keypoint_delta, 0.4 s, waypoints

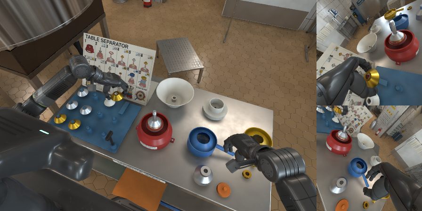R 260 616 255, 0 100 1, -13 -1 99, 26, tips 15 26 124, 24 67 125, 7 67 125, -10 41 66, -21 40 59. L -190 661 566, 0 100 0, -92 0 -39, 56, tips 15 -11 124, 24 -82 125, 6 -82 126, -10 -40 62, -21 -40 57. Base. Camera 810, 1 79 61, 100 -1 0

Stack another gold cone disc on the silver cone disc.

R501500500500500496498500505t500500500i501501500m500500500r500500499l500500499 L620442421514500506487500494t500498500i500501500m500501500r500500500l500500500 B500500500
